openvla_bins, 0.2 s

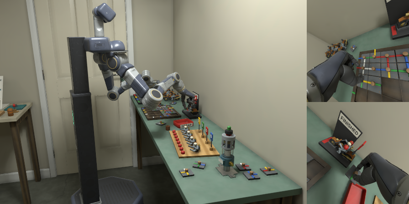R 231 34 1694, 1 97 25, 93 -10 35, 3, tips 15 33 124, 16 56 126, 6 45 64, -10 42 58, -22 41 52. L 38 -17 1966, 1 95 30, -70 22 -68, 20, tips 15 -22 125, 15 -71 125, 7 -43 71, -10 -41 63, -21 -38 58. Base. Camera 566, -2 -97 -25

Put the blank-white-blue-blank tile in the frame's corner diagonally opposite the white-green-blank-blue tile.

113 128 145 129 186 144 0 128 128 128 128 128 128 128 128 128 128 128 128 128 128 128 153 117 161 137 185 150 53 128 128 128 128 128 128 128 128 129 128 128 129 128 128 129 128 128 128
